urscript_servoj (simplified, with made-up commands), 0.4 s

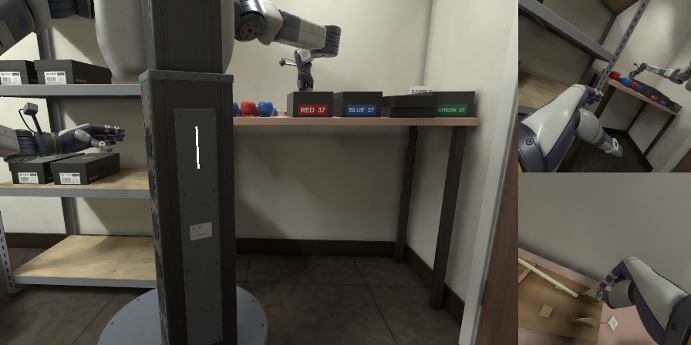R joints 52 84 -49 65 66 -53 29, 513 -763 904, 7 -6 -100, 73 -68 10, 0, tips 15 38 125, 16 57 126, 6 44 75, -10 40 66, -21 39 60. L joints -37 37 -4 115 131 -57 -46, 237 123 764, -30 -93 -23, -87 36 -34, 96, tips 15 12 123, 21 -106 124, 4 -106 125, -13 -107 122, -28 -104 102. Torso joints 602. Base. Camera -727 171 854, 85 -47 -21, -49 -87 0
right: servoj([0.9145, 1.4623, -0.8557, 1.1322, 1.1588, -0.9188, 0.4992])
right: rq_move(255)
right: set_thumb([0.015, 0.038, 0.125])
right: set_index([0.016, 0.057, 0.126])
right: set_middle([0.006, 0.044, 0.075])
right: set_ring([-0.010, 0.040, 0.066])
right: set_little([-0.021, 0.039, 0.060])
left: servoj([-0.6435, 0.6531, -0.0671, 2.0141, 2.2822, -0.9905, -0.7991])
left: rq_move(0)
left: set_thumb([0.015, 0.012, 0.123])
left: set_index([0.021, -0.106, 0.124])
left: set_middle([0.004, -0.106, 0.125])
left: set_ring([-0.013, -0.107, 0.122])
left: set_little([-0.028, -0.104, 0.102])
set_torso([0.602])
set_base([0.000, 0.000, 0.0000])

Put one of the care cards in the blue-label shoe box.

right: servoj([0.9452, 1.4834, -0.8295, 1.1442, 1.1658, -0.9644, 0.4596])
right: set_thumb([0.016, 0.048, 0.122])
right: set_index([0.018, 0.046, 0.123])
right: set_middle([0.006, 0.044, 0.073])
right: set_ring([-0.010, 0.040, 0.064])
right: set_little([-0.021, 0.039, 0.058])
left: servoj([-0.6450, 0.6530, -0.0661, 2.0143, 2.2828, -0.9914, -0.8004])
set_base([0.000, 0.000, 0.0001])
